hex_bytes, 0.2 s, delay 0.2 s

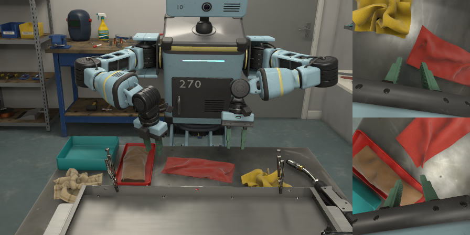R -72 560 1127, 9 97 22, 81 5 -58, 40. L 221 564 1175, -4 97 -26, -100 -3 4, 40. Base. Camera 659, 0 36 93, 100 -1 0

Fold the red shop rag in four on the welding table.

86589D84384C8526AFA3E7C989180B7D386E89EA39800800800
